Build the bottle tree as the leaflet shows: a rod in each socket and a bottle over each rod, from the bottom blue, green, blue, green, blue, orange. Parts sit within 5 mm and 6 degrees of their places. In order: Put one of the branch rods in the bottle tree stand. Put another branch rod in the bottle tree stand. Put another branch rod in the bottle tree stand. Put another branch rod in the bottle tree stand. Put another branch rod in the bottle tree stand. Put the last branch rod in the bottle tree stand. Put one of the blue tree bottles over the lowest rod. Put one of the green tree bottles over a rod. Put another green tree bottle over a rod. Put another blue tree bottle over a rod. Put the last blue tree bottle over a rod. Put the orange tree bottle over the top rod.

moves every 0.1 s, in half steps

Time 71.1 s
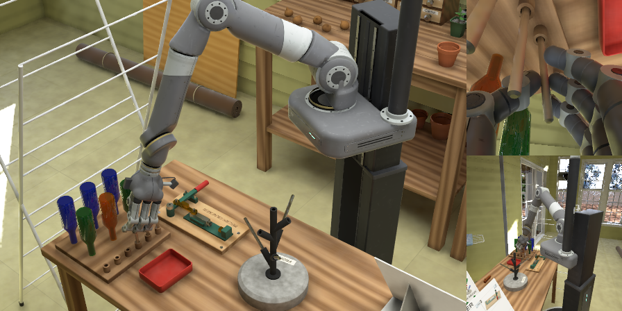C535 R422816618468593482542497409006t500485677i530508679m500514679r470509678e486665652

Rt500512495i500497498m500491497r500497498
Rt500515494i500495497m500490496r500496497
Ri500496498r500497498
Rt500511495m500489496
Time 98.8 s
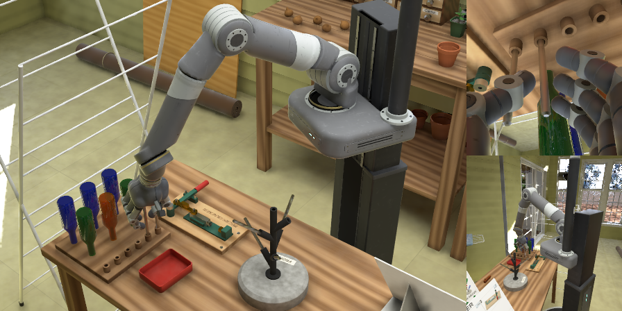C535 R429816626479594528409492458018t500479676i530519678m500520678r470520678e495667621

R500506500499500502500t500504500i500495500m500495500r500496500
Rt500504500i500495500m500495500r500496500
Rt500504500i500495500m500495500r500496500
Rt500504500i500495500m500495500r500496500
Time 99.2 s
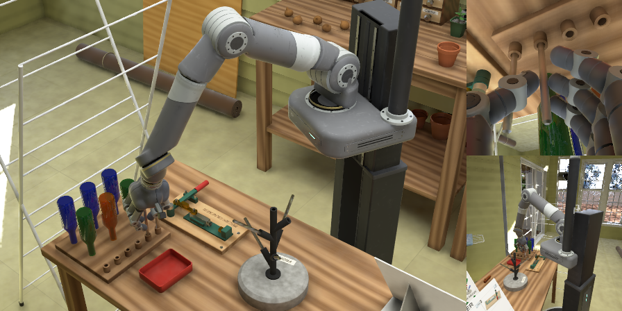C535 R429816626479594527409491458008t500483676i530514678m500514678r470515678e495668620

Rt500504500i500495500m500495500r500496500
Rt500499500i500495500m500501500r500495500
Ri500496500m500501499r500495500
Rr500495500
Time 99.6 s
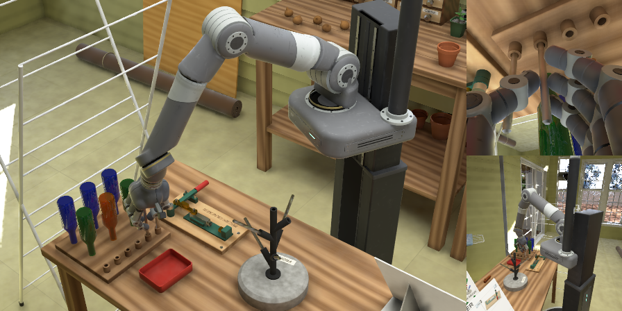C535 R429816626479594527409491458008t500483676i530508678m500514679r470510678e495668620

Rt500503499i500500499m500497499r500500499
Rt500507498i500498499m500495499r500500499
Rt500510496i500497498m500493498r500499498
R500496500t500510497m500493498r500498499
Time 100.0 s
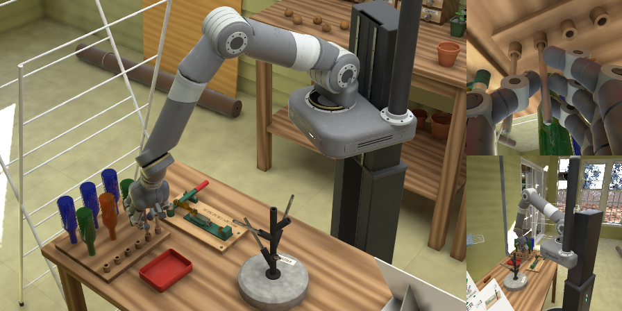C535 R429816626479594527409492458005t500485675i530506677m500514678r470508677e495668620

R500474500t500508497
R503450499500498500500m500492497
R516444494503488497500i500499500m500491497r500499500
R529450489510478493500
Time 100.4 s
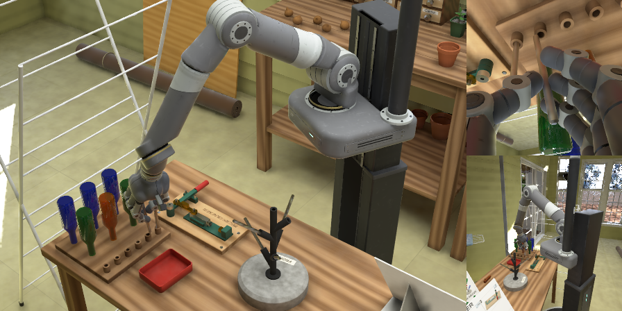C535 R430808626478594527411492455004t500487675i530504676m500514679r470507676e499661622

R536460483512472492500
R542470479513468490500
R543476482513466490500
R543476482515466491500
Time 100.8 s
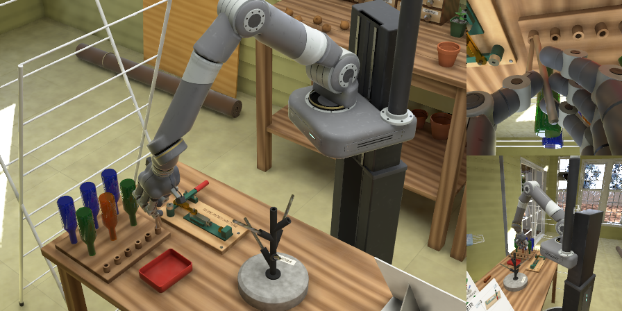C535 R439801622477592530425503434004t500487675i530504676m500514679r470506676e506654621

R543476482515466491500
R544476480513466490500i500499500m500490496
R543474482513468490500
R542474484513468490500
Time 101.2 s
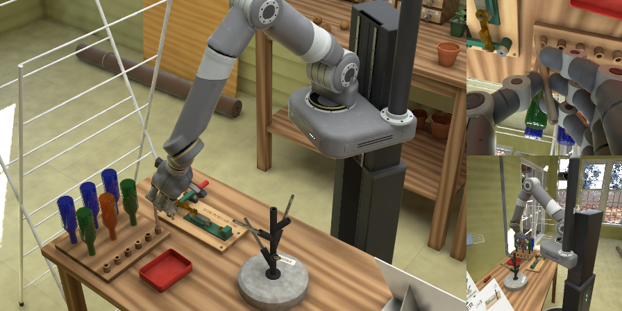C535 R449795618474591533445515418004t500487675i530503676m500514679r470506676e513649619

R544476480513466490500
R544476480515466491500
R543476482515468491500
R543476482513468490500
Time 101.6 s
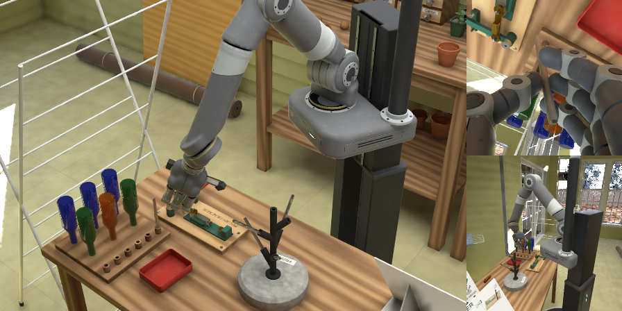C535 R458789613471589536469527409004t500487675i530503676m500514679r470506676e521644619

R543476482513468490500
R545476483513466490500
R543474482513466490500
R543474482513468490500
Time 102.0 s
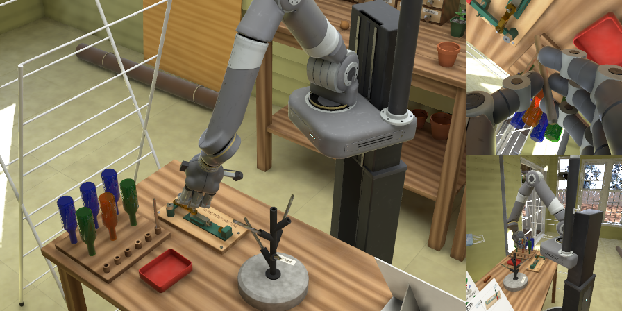C535 R468784609468588536496537407004t500487675i530503676m500514679r470506676e528639620

R543476482513468490500
R543476482513466490500
R542476484515466491500
R542474484514468493500
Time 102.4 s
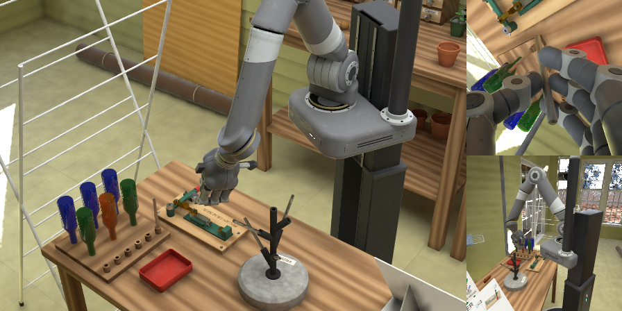C535 R477778605465586536522545414004t500487675i530503676m500514679r470506676e534635622

R543476482513468490500t500506498m500489496r500499500
R543476482513466490500
R543476482513466490500
R542474484513468490500
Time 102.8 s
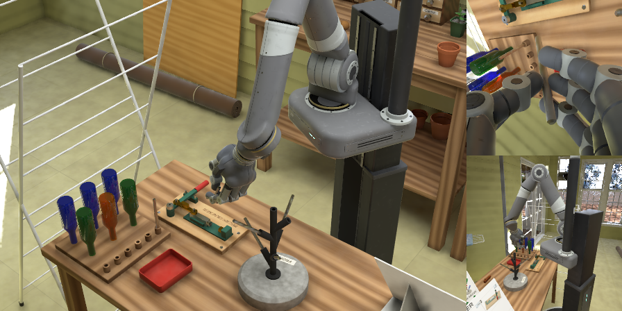C535 R487773601461585535546551427004t500487675i530503676m500514679r470506676e540631625

R543474482513468490500
R542476484512468492500
R543476482512466492500
R543476482513466490500
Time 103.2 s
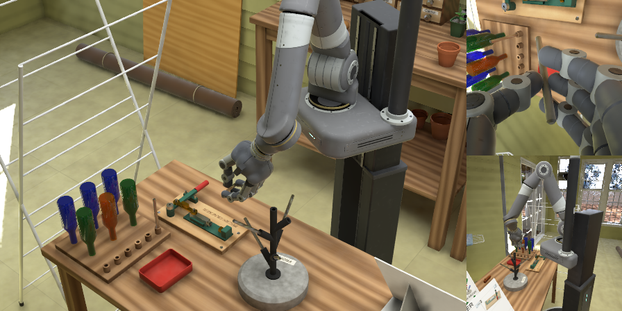C535 R496767597458585532566553447004t500487675i530503676m500514679r470505676e546628629

R543476482515468491500
R542476484515468491500
R542474484513466490500
R543474482513466490500
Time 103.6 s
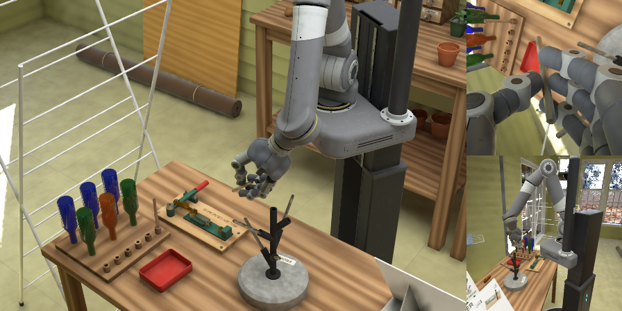C535 R506762593455584530580552472004t500487675i530503676m500514679r470505676e551626632

R543474482513468490500
R543476482513468490500
R543476482513466490500
R542476484512466492500
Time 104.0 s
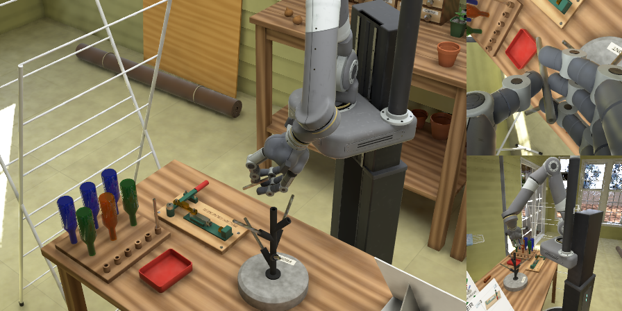C535 R515756589454585526588548499004t500487675i530503676m500514679r470505676e556624636

R542478484512468492500
R543482482513468490500m500488495
R541486481513468490500
R543490482513466490500
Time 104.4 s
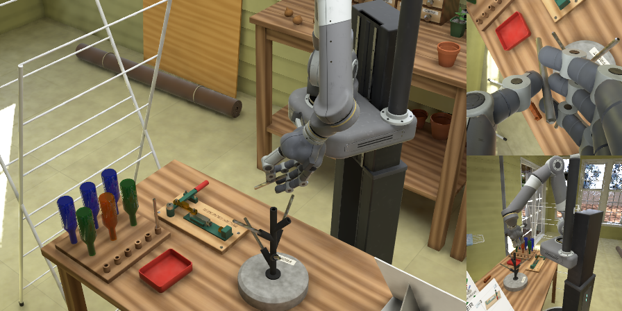C535 R525752585453586522587541526004t500487675i530503676m500514678r470505676e559623639

R545494483513466490500
R545498483513466490500
R543504482513468490500
R543508482512468492500
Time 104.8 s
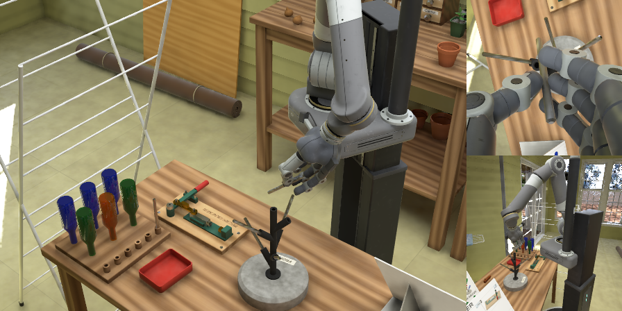C535 R535752581454587519580531552004t500486675i530503676m500514678r470505676e560623638

R543510482512466492500
R545512483513466490500
R545516483513466490500
R546518481511466490500
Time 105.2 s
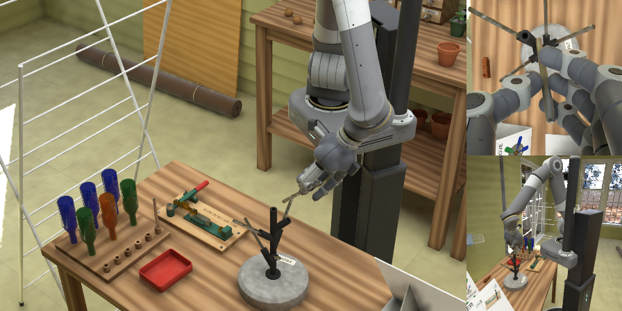C535 R545755577455588516565520574004t500486675i530503676m500514678r470505676e561624634

R544518480511468490500
R538520484510470491500
R512526492507478494500
R488530501503490497500
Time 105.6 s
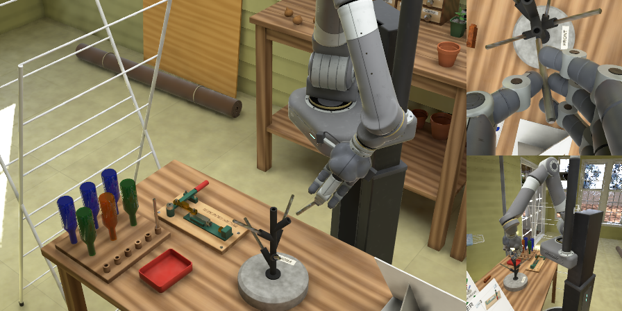C535 R552760573457589513548510587004t500486675i530503676m500514678r470505676e560626629

R485520504501498498500
hold
hold
hold
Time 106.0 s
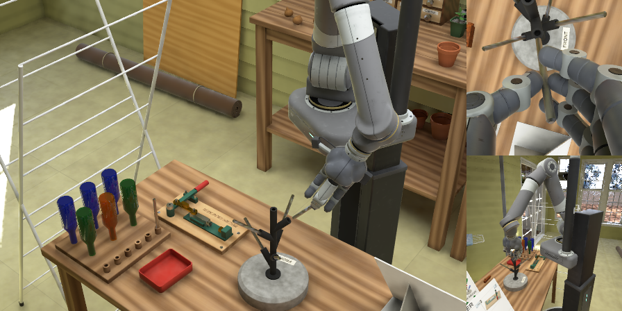C535 R550762574457590513547510588004t500486675i530503676m500514678r470505676e559627627

R497500501
R496502500
R493504501
R490506502
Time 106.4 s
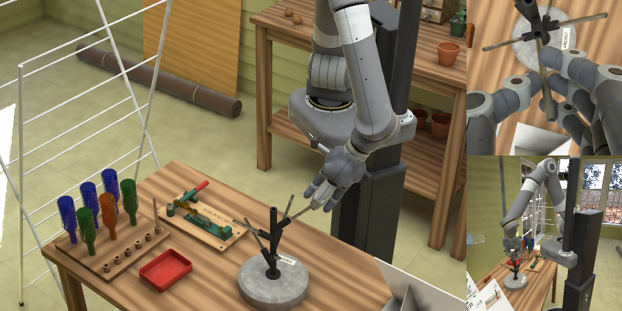C535 R549763574457590513547510588004t500486675i530503676m500514678r470505676e558627627

R490506502
R492506503
R492508503
R492508503
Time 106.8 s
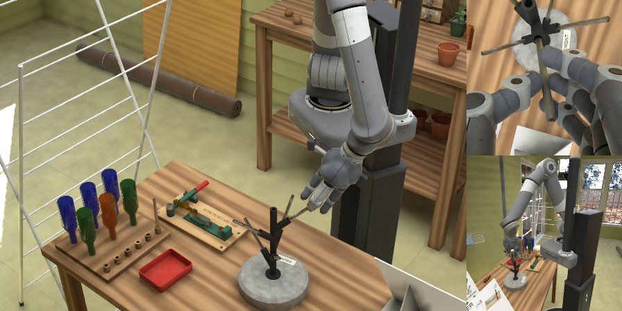C535 R547765575457590513547510588004t500486675i530503676m500514678r470505676e558627626

R491506500
R493506501
R492508503
R492508503
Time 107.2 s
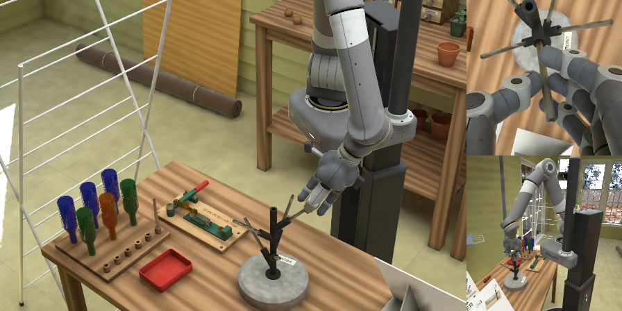C535 R545766575457590513547510588004t500486675i530503676m500514678r470505676e557628625

R493508501
R493506501
R492506503
R492508503
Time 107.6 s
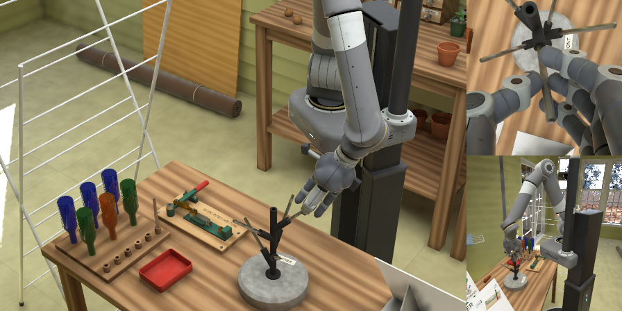C535 R544768575457590513547510588004t500486675i530503676m500514678r470505676e556628625

R492508503
R492506503
R492506503
R493508501
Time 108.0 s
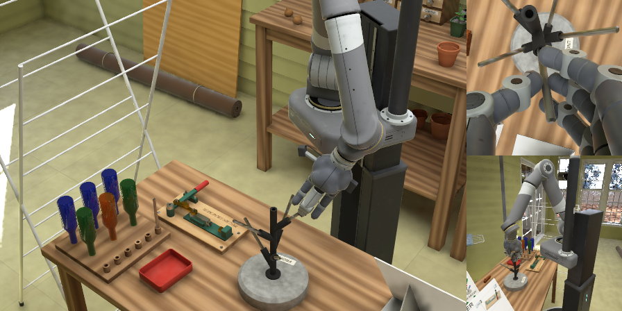C535 R542770576457590513547510588004t500486675i530503676m500514678r470505676e555629624

R493508501
R493508501
R495504502
R500498500
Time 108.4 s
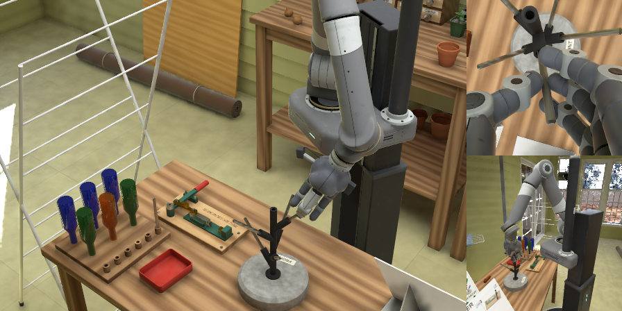C535 R541771576457590513547510588004t500487675i530503676m500513678r470505676e555629623

R500498500
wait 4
Rt500504499m500491497
Rt500501500m500497499
R500498500t500499500i500501500m500501500r500501500
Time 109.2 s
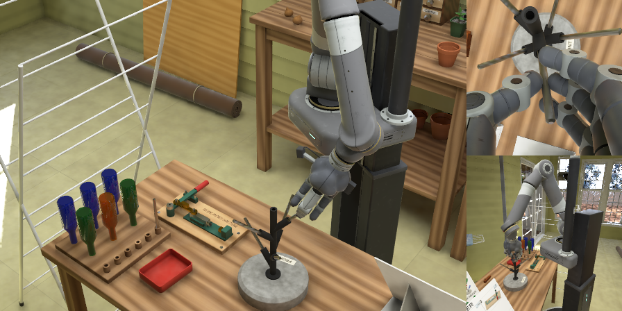C535 R541771576457590513547510588005t500486676i530503676m500514679r470505676e555629623

Rt500498500i500503500m500502500r500503500
Rt500497499i500504500m500503499r500504500
Rt500496499i500505500m500504499r500505500
Rt500488500i500517501m500511500r500515501
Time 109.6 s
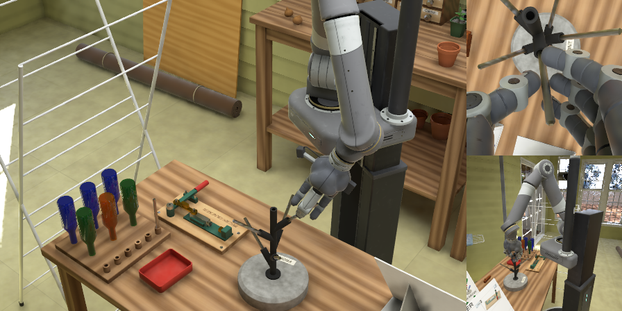C535 R541770576457590513547510588010t500483675i530506676m500517678r470509676e555629623

Rt500488501i500519502r500516502
Ri500516502m500507500r500514502
R514488498t500495500i500509501
R531468494t500501500i500501501m500498500r500500501
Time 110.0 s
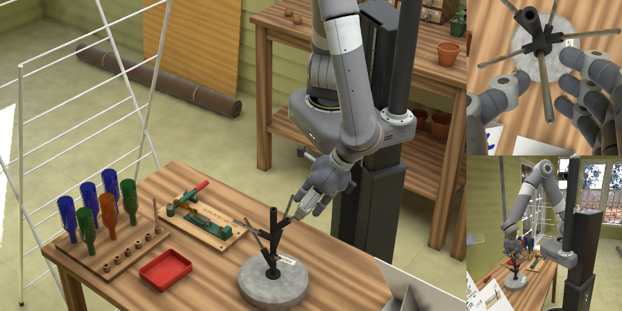C535 R542769576457590513547510588030t500472676i530524678m500526678r470525678e555629624

R542452495499502502500t500504499i500498500m500498500r500498500
R545446498498508504500t500501500i500499500m500499500r500499500
R523462508496518509500t500502499i500498499m500499499r500498499
R491486520492526514500t500501500i500499500m500499500r500499500
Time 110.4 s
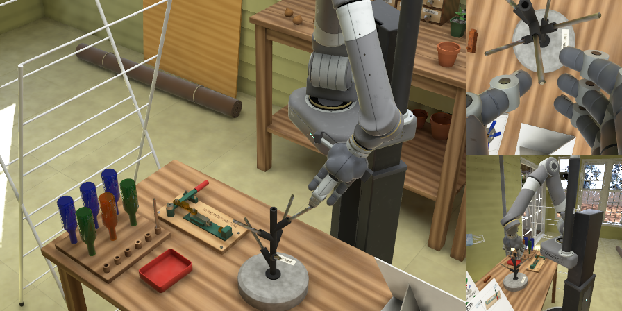C535 R550759575455588514552513584027t500474676i530523678m500524678r470523678e560626629

R471500526490530517500m500499500
R467502529490532517500
R469500530490532517500
R469500530492532518500
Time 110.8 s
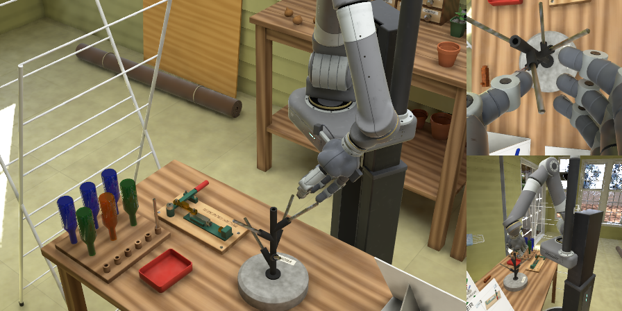C535 R544759582448583519568527568025t500475676i530523678m500524678r470523678e561626629

R467500529490532517500t500499500
R467502529490532517500
R467500529489532519500
R469500530489530519500
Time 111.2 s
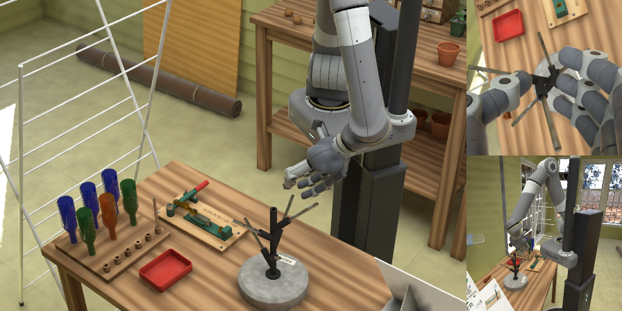C535 R536759588443578526578542547026t500475676i530523678m500523678r470523678e560626627

R469502530492530518500
R469502530492532518500
R468500527490532517500
R468500527490530517500
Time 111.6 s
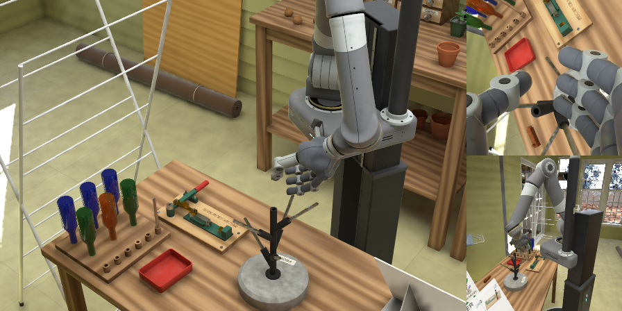C535 R529759595440572535580555524026t500474676i530523678m500523678r470523678e559628625

R467500529490532517500
R467502529490532517500
R467502529490530517500
R467500529490530517500
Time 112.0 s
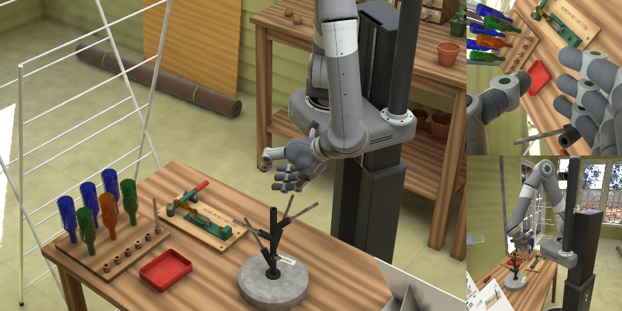C535 R522760602440567544574567500026t500474676i530523678m500523678r470523678e557629622

R467500529490532517500
R467500529490532517500
R467500529490530517500
R467500529490530517500
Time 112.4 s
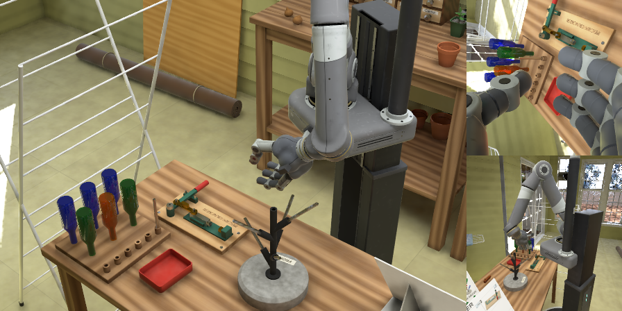C535 R515760608443563553562575478026t500474676i530523678m500523678r470523678e554630621

R467500529490532517500
R467500529490532517500
R468500527490530517500
R467500529490530517500
